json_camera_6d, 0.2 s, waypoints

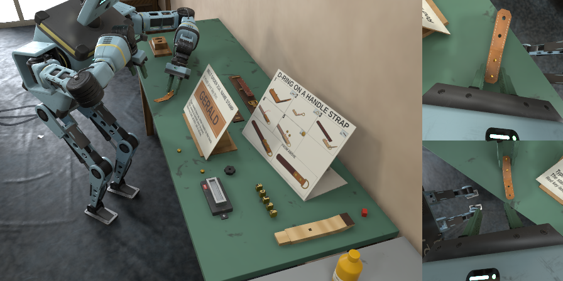R -307 -285 1626, 15 59 79, 89 26 -37, 49. L -183 -231 1778, -29 95 13, -86 -32 40, 29. Base. Camera 967, 0 -78 -63
{"right": {"position": [-0.307, -0.285, 1.626], "rotation": [0.421, -0.762, 0.492, 0.894, 0.258, -0.367], "gripper": 0.049}, "left": {"position": [-0.183, -0.231, 1.778], "rotation": [-0.420, -0.004, -0.908, -0.860, -0.318, 0.399], "gripper": 0.029}, "base": [0.000, 0.000, 0.000]}

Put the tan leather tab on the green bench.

{"right": {"position": [-0.306, -0.285, 1.626], "rotation": [0.422, -0.762, 0.492, 0.894, 0.259, -0.366], "gripper": 0.049}, "left": {"position": [-0.180, -0.226, 1.782], "rotation": [-0.419, -0.005, -0.908, -0.860, -0.318, 0.399], "gripper": 0.000}, "base": [0.000, 0.000, 0.000]}
